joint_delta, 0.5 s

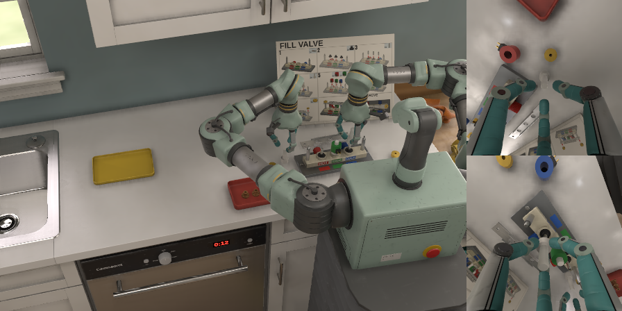R joints 102 19 -95 101 -113 105 111, 468 -39 101, 0 0 -100, -45 89 0, 19, tips 0 -18 146, 16 8 146, -15 9 146. L joints 87 36 -79 102 -133 125 94, 496 172 81, -1 0 -100, 32 95 0, 33, tips 0 24 147, 21 -12 147, -21 -12 146. Torso joints 370. Base. Camera -814 535 1312, 72 -10 -69, -16 -99 -2

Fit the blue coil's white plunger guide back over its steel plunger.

R482499494507487487514485t500509496i492494496m508493496 L450499495503477460520501t500500500i500500500m500500500 B500500500
